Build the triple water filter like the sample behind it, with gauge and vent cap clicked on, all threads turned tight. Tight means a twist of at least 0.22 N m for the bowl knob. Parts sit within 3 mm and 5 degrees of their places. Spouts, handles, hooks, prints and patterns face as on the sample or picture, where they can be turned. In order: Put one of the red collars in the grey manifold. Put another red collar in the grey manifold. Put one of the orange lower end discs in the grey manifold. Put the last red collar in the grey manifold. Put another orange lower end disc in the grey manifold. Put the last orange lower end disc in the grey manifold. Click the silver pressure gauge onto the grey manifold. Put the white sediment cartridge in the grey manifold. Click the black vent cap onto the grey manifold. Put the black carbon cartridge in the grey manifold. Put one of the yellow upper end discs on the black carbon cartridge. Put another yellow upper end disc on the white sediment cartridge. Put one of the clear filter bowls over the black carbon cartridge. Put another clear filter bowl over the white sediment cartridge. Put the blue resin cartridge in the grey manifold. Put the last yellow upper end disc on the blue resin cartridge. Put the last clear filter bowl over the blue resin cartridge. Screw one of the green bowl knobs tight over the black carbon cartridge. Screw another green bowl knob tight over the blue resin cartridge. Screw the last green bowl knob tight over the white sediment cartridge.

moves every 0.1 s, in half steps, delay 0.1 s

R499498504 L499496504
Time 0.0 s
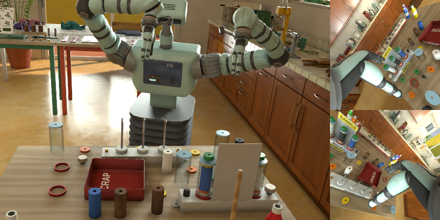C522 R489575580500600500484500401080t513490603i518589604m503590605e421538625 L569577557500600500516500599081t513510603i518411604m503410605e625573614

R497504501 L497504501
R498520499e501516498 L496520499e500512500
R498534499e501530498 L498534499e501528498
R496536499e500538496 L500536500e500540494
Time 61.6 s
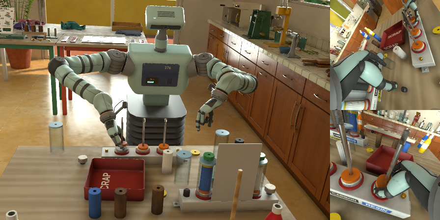C522 R469663558550587499498500400019t516515604i514556605m506538552e389603623 L547635555500600500573500569034t513493604i513429606m505464562e602610629

Rt497488500i499517501
Rt497487500i499518501m500498507
Rt499492500i500511500m500498507
Rt499499500m500499506
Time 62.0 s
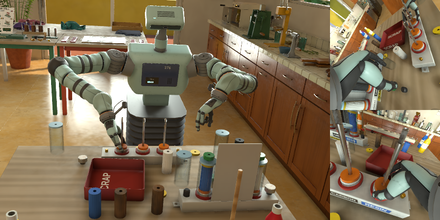C522 R468663558550587499497500400038t513504604i512573606m506536557e389603623 L547635555500600500573500569034t513493604i513429606m505464562e602610629

Rt500502500m500501504
hold
hold
hold
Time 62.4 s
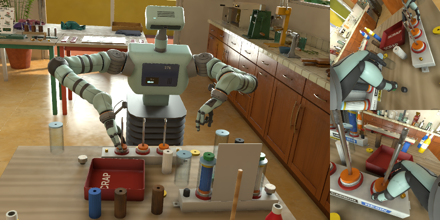C522 R468663557550587499497500400038t513505604i513574605m506537562e389603623 L547635555500600500573500569034t513493604i513429606m505464562e602610629

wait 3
R501494503
R495478502499502502500
R486460503500506506500t500502500i500497500
R466460500501514513500t500503500i500495500
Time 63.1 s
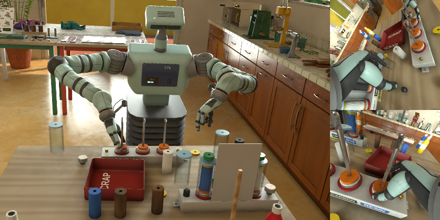C522 R467658557548588498495500400037t513505604i513573605m506537562e388601624 L547635555500600500573500569034t513493604i513429606m505464562e602610629

R445472494502522522500t500511500i500488500m500500498
R435482491504524525500t500501500i500497500m499500500e500472504
R432488487505526526500t499500500i500502500
R433496486507526526500t500497500m500500501
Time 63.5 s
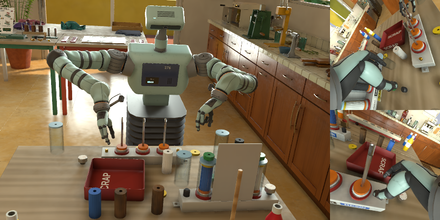C522 R452655555531595493477500403030t513509605i513567605m505537562e387595626 L547635555500600500573500569034t513493604i513429606m505464562e602610629

R433502486507526526500
R434508484508526524500
R435516484510524525500
R445528486511524523500
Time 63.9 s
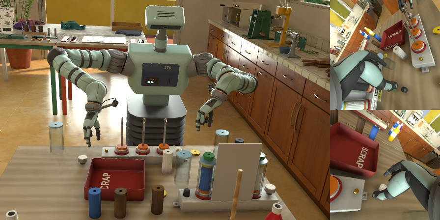C522 R437657551512599495459500409033t513508605i513570605m505537562e388594625 L547635555500600500573500569034t513493604i513429606m505464562e602610629

R457536488509522521500
R475536493507516515500
R492530499504508508500
R499516502501504503500
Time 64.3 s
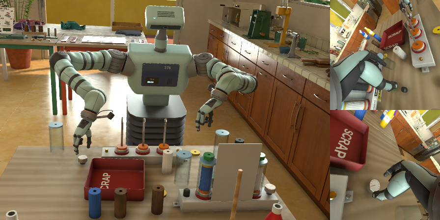C522 R430665549501600500448500414033t513508605i513570605m505537562e392597621 L547635555500600500573500569034t513493604i513429606m505464562e602610629

hold
hold
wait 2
Rt500498501i501503501m500500504
Rt500492500i503507501m499501517
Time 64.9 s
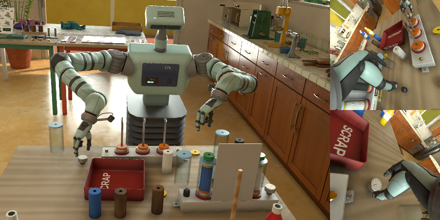C522 R430666549500600500448500415033t513508605i513571605m505537563e392598620 L547635555500600500573500569034t513493604i513429606m505464562e602610630

Rt500486500i504514500m499519535
Rt500484498i505513499m500546538
Ri505509499m501546525
Ri503506499m501536509
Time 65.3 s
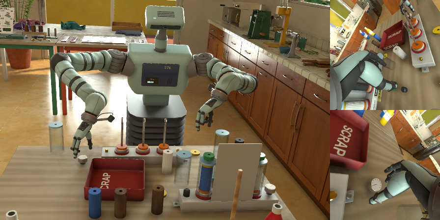C522 R430666549500600500448500415074t513492604i518586605m505572605e392597620 L547635555500600500573500569034t513493604i513429606m505464562e602610630

Rm501517500
hold
hold
hold
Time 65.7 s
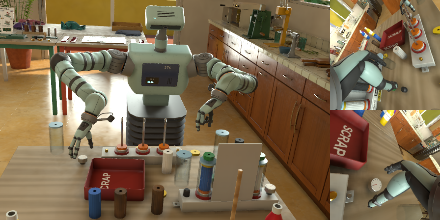C522 R430666549500600500448500415080t513490603i520588605m506590605e392597620 L547635555500600500573500569034t513493604i513429606m505464562e602610629

Rm500501500
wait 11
R501502503t500510501i500494501m500494500
R502508501t500516501i500489500m500489500
R500510500t500515501i500489500m500488500
R499510502t500506500m500488500
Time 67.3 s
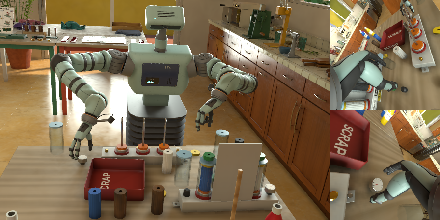C522 R430668549500600500448500415063t513503604i519577606m506580605e393599620 L547635555500600500573500569034t513493604i513429606m505464562e602610629

R499510502t500505500i501494499m500495500
R501510503m500495500
R501508503t500505500i500499500m500499500
R501508503t500511499i500497500m500495499
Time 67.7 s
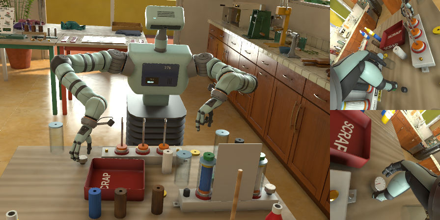C522 R430671549500600500448500415052t513508604i520572605m506573605e393600619 L547635555500600500573500569034t513493604i513429606m505464562e602610630

R501510503t500504500i500495500m500496500
R501508503t500504500m500495500
R501504503t500503500i500495500m500495500
Ri500495500m500495500
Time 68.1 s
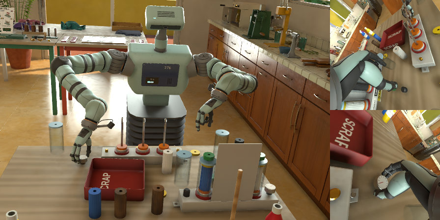C522 R430674549500600500448500415041t513514604i520567605m505568605e393601619 L547635555500600500573500569034t513493604i513429606m505464562e602610630

R499496502t500503500i500495500m500495500
Rt500503500i500495500m500495500
Rt500503500i500495500m500495500
Rt500503500i500495500m500495500
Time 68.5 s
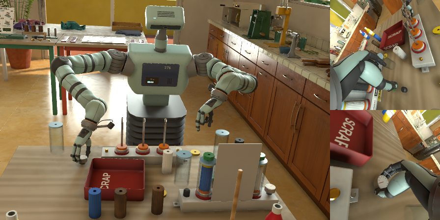C522 R430673549500600500448500415032t513517604i520561605m505562605e393601619 L547635555500600500573500569034t513493604i513429606m505464562e602610630

Rt500498500i500501500m500495500
Rt500501500i500499500m500499500
Rt501512498i499495499m500497499
R502492501t502521495i499490498m500493497
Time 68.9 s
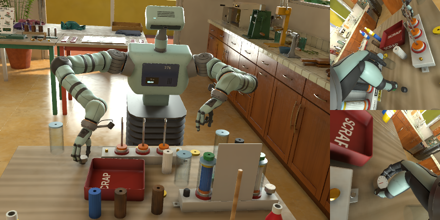C522 R430673548500600500448500415030t513517604i520560605m505560605e393601619 L547635555500600500573500569034t513493604i513429606m505464562e602610630

R504474491t501518496i499492498m500493498
R508450479500498500500t501517496i499490498m499491498e514478490
R518430462499496502500t501517496
R530418449499494502500t501519495i499489498m499491497
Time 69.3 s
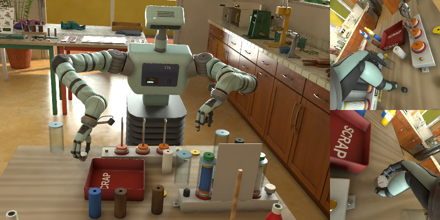C522 R432664543500600500449500414028t513518604i520559605m505559605e396597617 L547634555500600500573500569034t513493604i513429606m505464562e602610630

R545416448500494500500t502522494i498488497m500490496
R557418455500494500500t502524493i498487497m500489496
R571424465498494499500
R582430475498494499500
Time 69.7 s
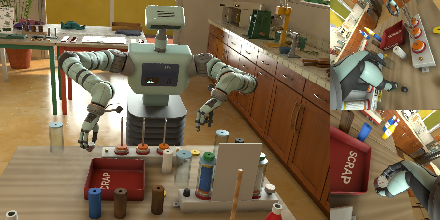C522 R445647533500600500453501412028t513519604i520559606m505559605e407593611 L547635555500600500573500569034t513493604i513429606m505464562e602610630

R589438484497494501500
R594448495497494501500
R601458504500494500500
R603464511500494500500
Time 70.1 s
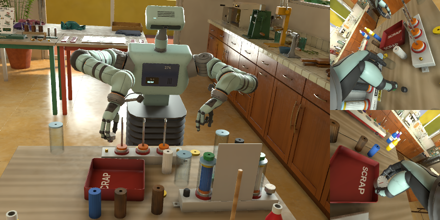C522 R466636531500600500457500410028t513519604i520559606m505559605e422589605 L547635555500600500573500569034t513493604i513429606m505464562e602610630

R602474519498494499500e574484485
R603482526498494499500
R603488532500494500500
R601498538500494500500
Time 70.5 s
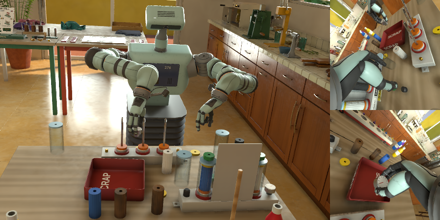C522 R489632536500600500461500408028t513519604i520559606m505559605e438585603 L547635555500600500573500569034t513493604i513429606m505464562e602610630

R597506543501494498500
R593514548501494498500
R587524554498494499500
R580532560498494499500
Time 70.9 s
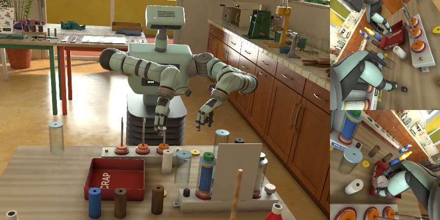C522 R511636546500600500465500406028t513519604i520559606m505559605e451586603 L547635555500600500573500569034t513493604i513429606m505464562e602610630

R570544563500494500500
R558554567501494498500
R537564565501494498500
R519566558500494500500
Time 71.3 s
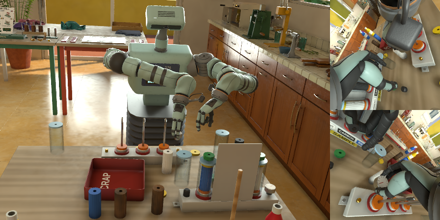C522 R524649560500600499470499405028t513519604i520559606m505559605e459590604 L547635555500600500573500569034t513493604i513429606m505464562e602610630

R507556539
R499540521
R496522509
hold
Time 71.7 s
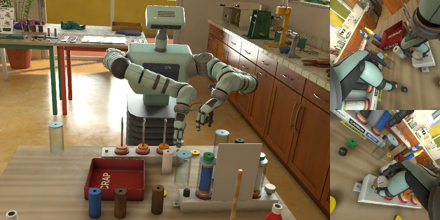C522 R525659566500600499471499404028t513519604i520559606m505559605e460594603 L547635555500600500573500569034t513493604i513429606m505464562e602610630

hold
hold
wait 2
R496496500
hold
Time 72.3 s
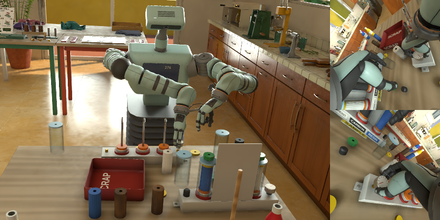C522 R525659566500600499471500404028t513519604i520559606m505559605e460594603 L547635555500600500573500569034t513493604i513429606m505464562e602610630

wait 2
R497496503
R497498503500502500500
R497502503500504500500
R497504503
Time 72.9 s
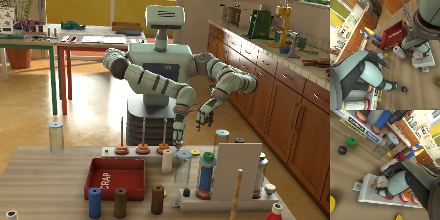C522 R524659566500600500470500405028t513519604i520559606m505559605e460595603 L547635555500600500573500569034t513493604i513429606m505464562e602610630

R497506503
R497506503
R497506501
R497506501
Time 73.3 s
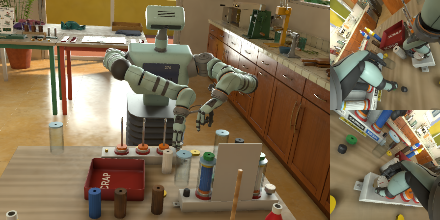C522 R524661566500600500470500405028t513519604i520559606m505559605e461596603 L547635555500600500573500569034t513493604i513429606m505464562e602610630

R497506503
R497506503
R497506501
R497504501
